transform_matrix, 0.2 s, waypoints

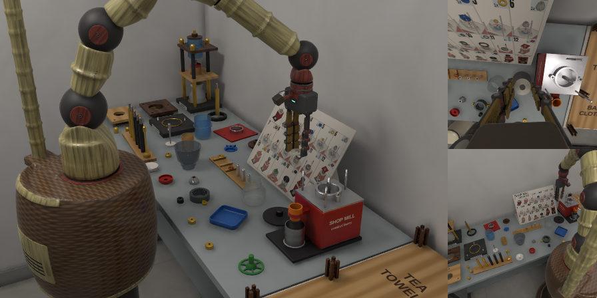R 488 -403 236, 0 1 -100, -24 -97 -1, 40. Camera -686 -1222 907, 65 62 -43, 69 -73 -2
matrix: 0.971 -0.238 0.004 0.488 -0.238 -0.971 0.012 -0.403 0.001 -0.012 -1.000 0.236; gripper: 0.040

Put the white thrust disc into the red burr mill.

matrix: 0.957 -0.292 0.000 0.475 -0.292 -0.957 0.005 -0.455 -0.001 -0.004 -1.000 0.243; gripper: 0.030
